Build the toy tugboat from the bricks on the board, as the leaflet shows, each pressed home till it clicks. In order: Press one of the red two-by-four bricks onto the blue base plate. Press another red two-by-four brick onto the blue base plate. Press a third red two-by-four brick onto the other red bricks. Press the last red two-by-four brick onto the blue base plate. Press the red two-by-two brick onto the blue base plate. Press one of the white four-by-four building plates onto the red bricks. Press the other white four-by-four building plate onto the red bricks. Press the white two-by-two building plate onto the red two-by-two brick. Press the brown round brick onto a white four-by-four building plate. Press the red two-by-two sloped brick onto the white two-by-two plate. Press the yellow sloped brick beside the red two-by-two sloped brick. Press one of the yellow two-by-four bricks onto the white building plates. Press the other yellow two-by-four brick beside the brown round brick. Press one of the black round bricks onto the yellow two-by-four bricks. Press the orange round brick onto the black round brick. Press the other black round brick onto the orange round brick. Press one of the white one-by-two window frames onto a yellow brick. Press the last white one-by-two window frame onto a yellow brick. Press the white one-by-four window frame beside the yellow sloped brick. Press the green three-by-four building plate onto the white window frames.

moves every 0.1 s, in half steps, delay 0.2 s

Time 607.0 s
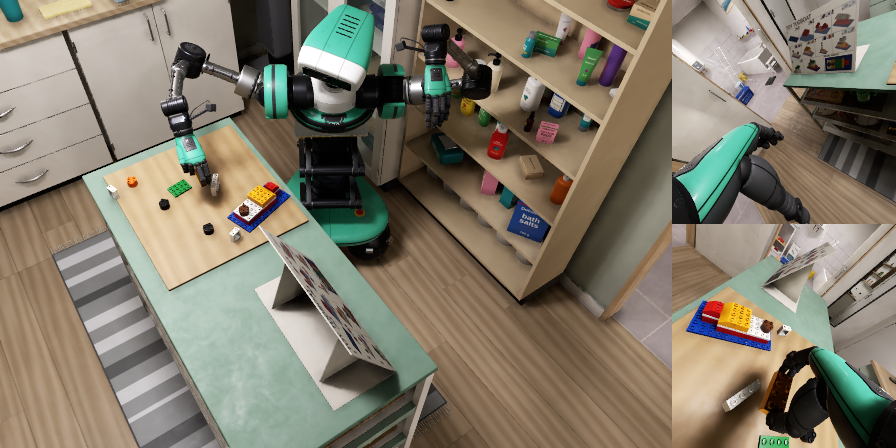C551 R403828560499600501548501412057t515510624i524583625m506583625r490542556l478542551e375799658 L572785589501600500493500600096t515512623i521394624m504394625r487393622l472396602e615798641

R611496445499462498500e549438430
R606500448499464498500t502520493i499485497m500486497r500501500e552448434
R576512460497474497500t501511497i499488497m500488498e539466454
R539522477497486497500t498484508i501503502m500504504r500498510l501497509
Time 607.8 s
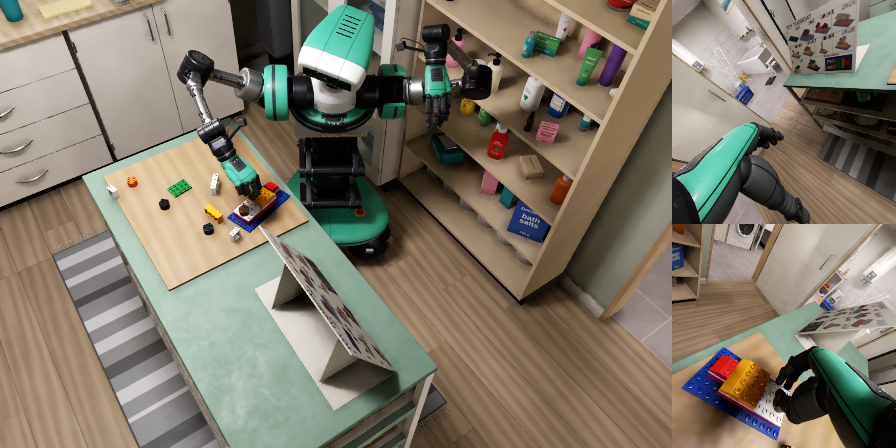C551 R438829544500600500579500439012t516537623i523563624m506564624r490540564l479539558e386788633 L572785589501600500493500600096t515512623i521394624m504394625r487393622l472396602e615798641

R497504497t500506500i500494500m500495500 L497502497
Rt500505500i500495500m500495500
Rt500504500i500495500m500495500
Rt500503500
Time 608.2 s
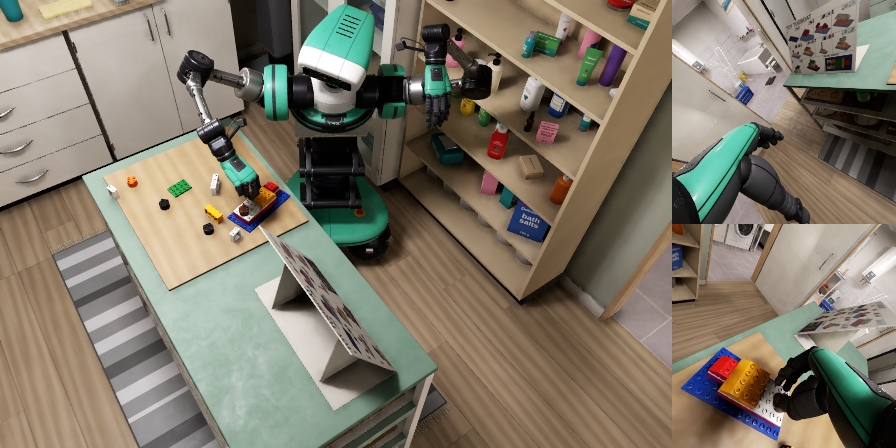C551 R438829544500600500579500439006t515538624i524559625m506559625r490540566l479539560e386788633 L572785589500600500493500600096t515512623i521394624m504394625r487393622l472396602e615798641

Rt500494502i501508503m500493496
Rt499475503i500526503m499486481
Rt500464502i495538501m500486462
Rt501461498i493538496m500494460
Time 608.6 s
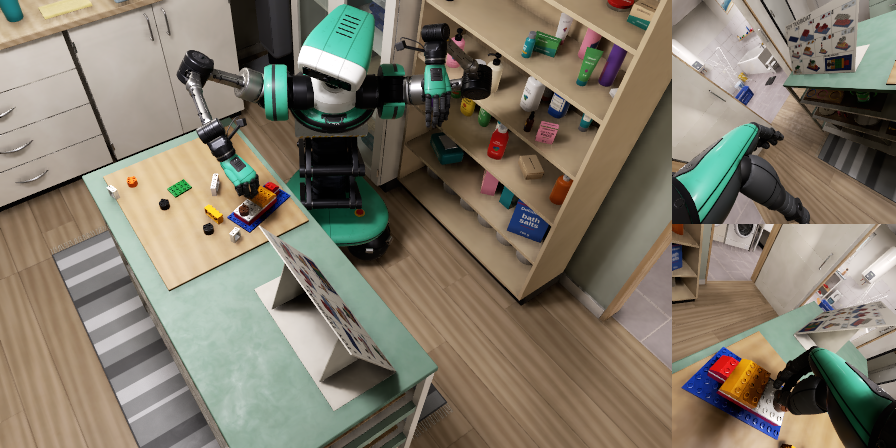C551 R438829544500600500579500439000t515541625i524557626m506553625r490540566l479539560e386788633 L571785589500600500493500600096t515512623i521394624m504394625r487393622l472396602e615798641

Rt501469496i494526495m501503471
Rt500480496i495513496m501504487
Rm501502494
Rt500496499
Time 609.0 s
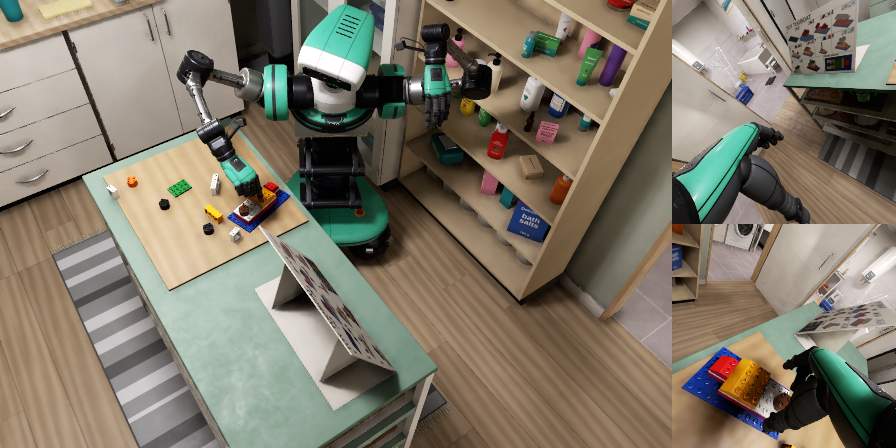C551 R438829544500600500579500439057t515498626i518599626m506541580r490540566l479539560e386788633 L571785589500600500493500600096t515512623i521394624m504394625r487393622l472396602e615798641

R491502496495500505500t500505501i499495501
R464504497480504518500t500507501i500490502
R437504499465506530500t500505501i500496501
R419504499454508537500t500513502i500489502m500500498r500500499l500500498
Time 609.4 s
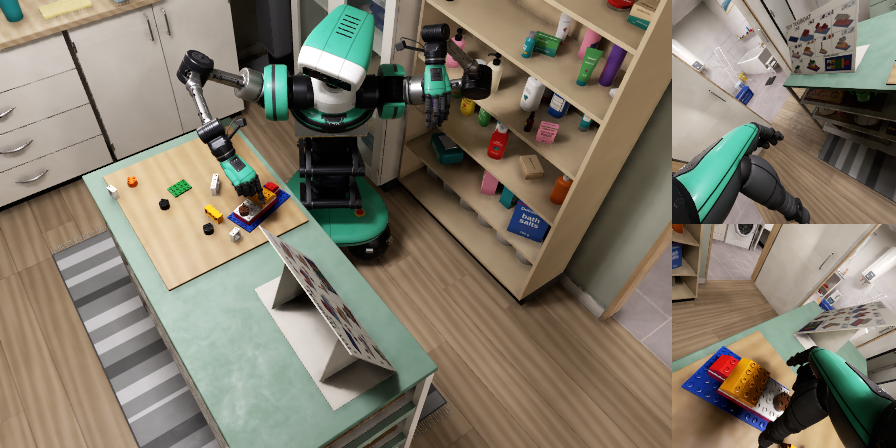C551 R437829544498600498579500439070t515489623i515604624m507543574r490540566l479539560e386788633 L571785589500600500493500600096t515512623i521394624m504394625r487393622l472396602e615798641

R417508498451508540500t500501500i500497500m499500500r500500501l501500500e485494587
R431522498458508534500t500500499m500500501r500500501l500500501
R449534497470506525500t500497498i500503499r500500501l500500501
R472544497485502514500t500507501i500492501m500500499r500500499l500500499
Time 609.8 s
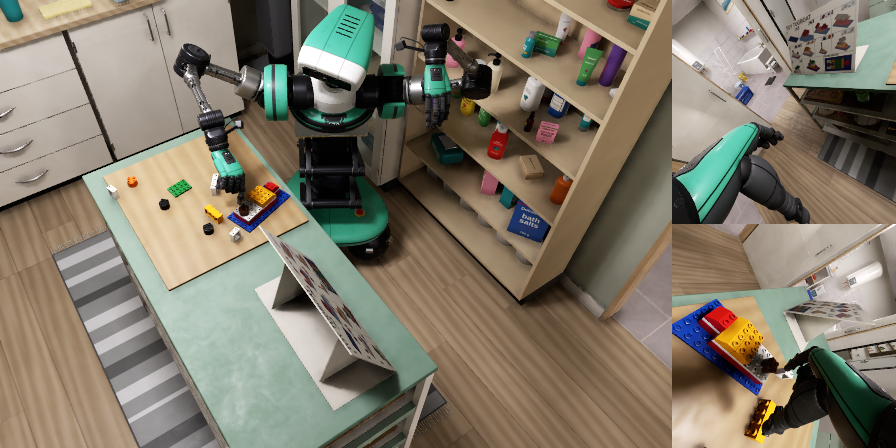C551 R421829544472591469576501434052t515501626i515593627m506543573r490540566l479539559e380791648 L571785589500600500493500600096t515512623i521394624m504394625r487393622l472396602e615798641

R489540497t500501500i500501500m500500499r500500499l500500499
R497524497m499500500
Rm500500501l500500501
hold
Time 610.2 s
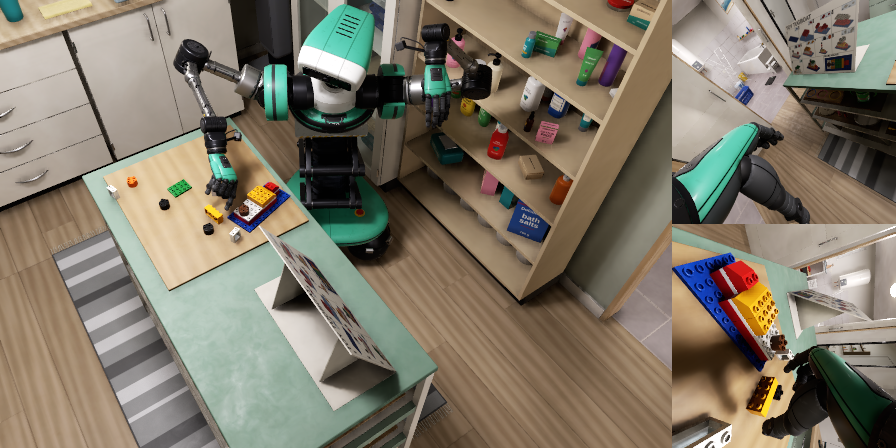C551 R414837543461582458574500433050t515502625i515590626m506543573r490540566l479539559e379792653 L571785589500600500493500600096t515512623i521394624m504394625r487393622l472396602e615798641

R497502497
hold
hold
R493516489499500498500
R488530485
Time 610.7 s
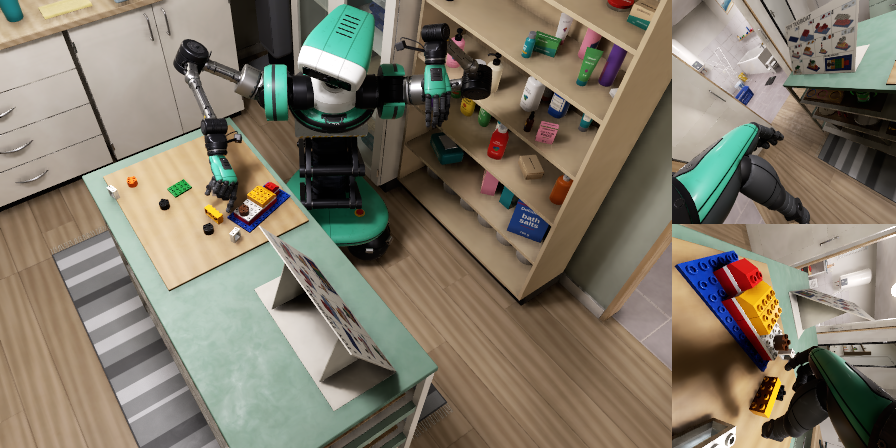C551 R414838543461582458574501433056t515499625i515595626m506543574r490540566l478539560e379792653 L571785589500600500493500600096t515512623i521394624m504394625r487393622l472396602e615798641

R486534481t500508501i500492501m500500499r500500499l500500499
R487532483t500501500i500499500m500501500r500500501e512480499
R488528485t500503500i500497500m500501500r500500501
R488524487t500515500i500486500m500500498r500500498l501501498
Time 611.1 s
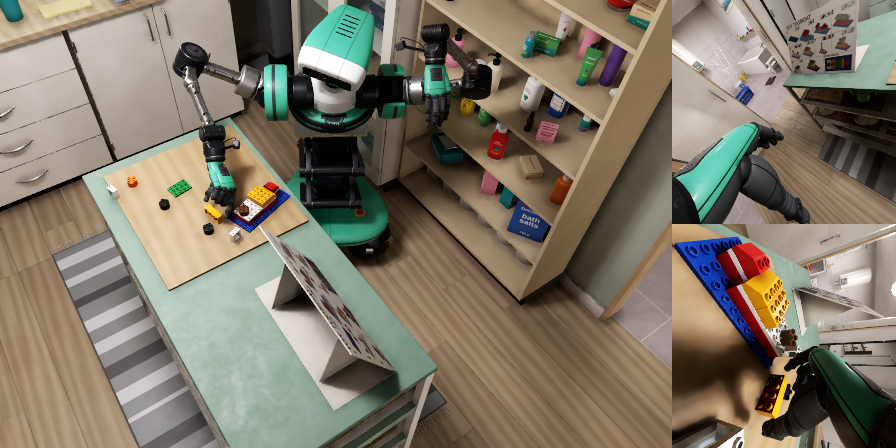C551 R413843541462582458574500433051t515502625i515592626m506543574r490540565l478539559e378793651 L571785589501600500493500600096t515512623i521394624m504394625r487393622l472396602e615798641

R493514489t500499500i500500499m500499500r500501500l501500500
Rt500512500i500489500m500499499r500500498l501500499
Rt500492499i500508499m500500501r500500501l500500502
Rt500494499i500506500l500500501
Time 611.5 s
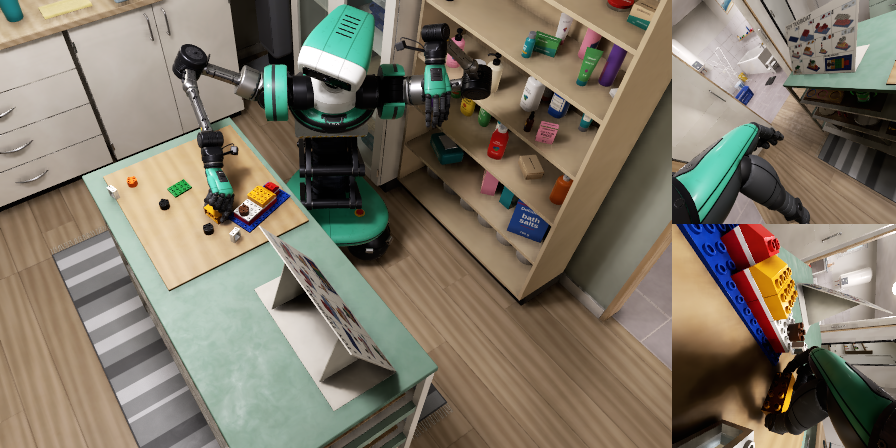C551 R411847539462582458574500433043t515507625i515587626m506543573r490540565l479539558e378794649 L571785589500600500493500600096t515512623i521394624m504394625r487393622l472396602e615798641

R497502497t500492499i500508499
Rt500500499i500498500
Rt500504500
Rt500505500i500495500
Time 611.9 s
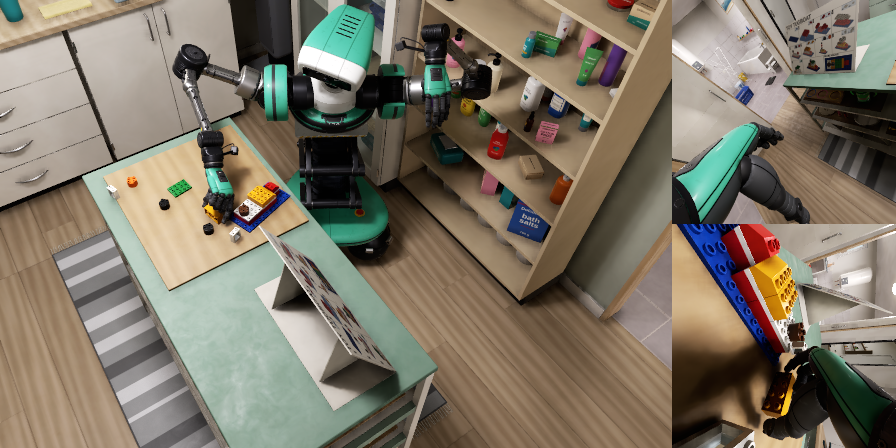C551 R411847539462582458574500433051t515502625i515592626m506544574r490540566l479539559e378794649 L571785589500600500493500600096t515512623i521394624m504394625r487393622l472396602e615798641

Rt500506500i500496500
Rt500505500i500496500
Rt500505500i500496500
Rt500504500i500496500
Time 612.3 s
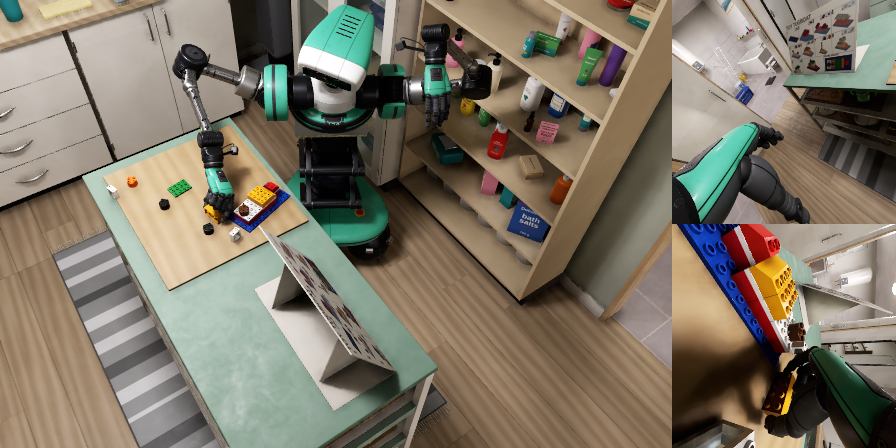C551 R411847539462582458574500433042t515508624i515586626m506544574r490540566l479539559e378794649 L571785589500600500493500600096t515512623i521394624m504394625r487393622l472396602e615798641

hold
Rt501511500i501489500m500500498r500500498l500500498
Rt501518498i501482498m500500497r500500497
Rt501519498i501482498m500500497l501500497
Rt501520498i501481498m500500497r500500497
Ri502481498m500500497r500500497l501501498
Rm500500497l500500498
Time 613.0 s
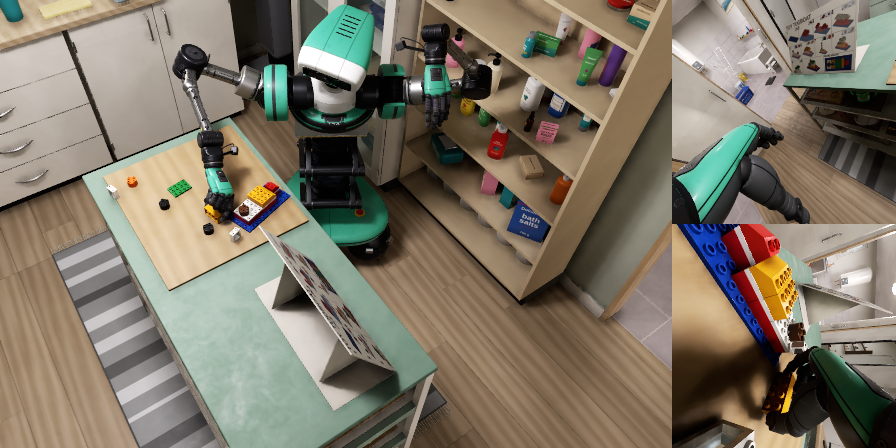C551 R411847539462582458574500433038t515511624i515584625m506544571r490540563l479539557e378794649 L571785589500600500493500600096t515512623i521394624m504394625r487393622l472396602e615798641

Rm500500497r500500497l500500498
hold
Rm500500497r500501497l500501498
R497498497
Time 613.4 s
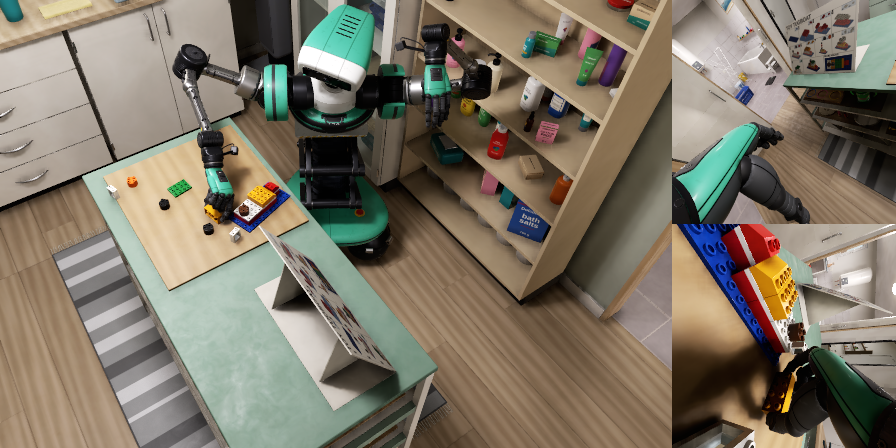C551 R411847539462582458574500433038t515511625i515584625m506544567r490540560l479539554e378794649 L571785589500600500493500600096t515512623i521394624m504394625r487393622l472396602e615798641

R499476496m500500497l500501498
R498452494m500501498r499501499
R494444493501504496500
R487448491505510486500
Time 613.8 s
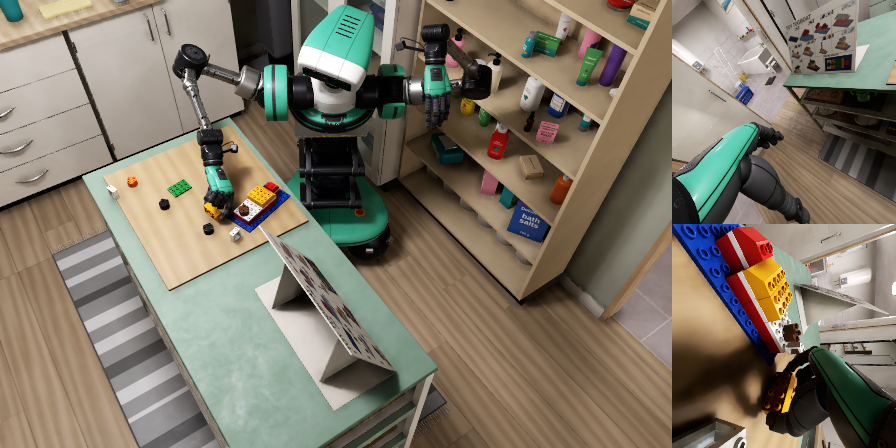C551 R411843539462582457574500433038t515511625i515584625m506544564r490541557l479541552e378794650 L571785589500600500493500600096t515512623i521394624m504394625r487393622l472396602e615798641

R477466485509520466500r500501499l500501499
R469486479513530449500e500498500
R465498477515536442500
R462498475517538441500
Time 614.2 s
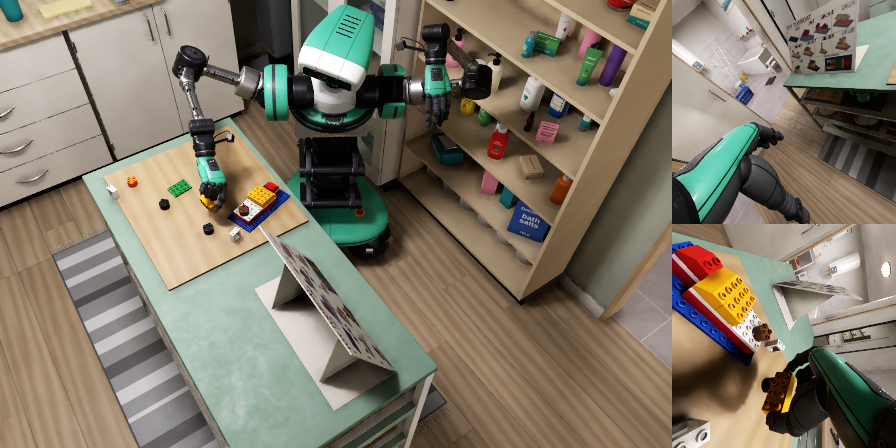C551 R408834538472590465565491424039t515511625i515584625m506545563r490542557l478541551e377795650 L572785589500600500493500600096t515512623i521394624m504394625r487393622l472396602e615798641

R460502476517538441500
R462502473515538442500
R462502473515538440500e499504502
R462502473515536440500e499504502
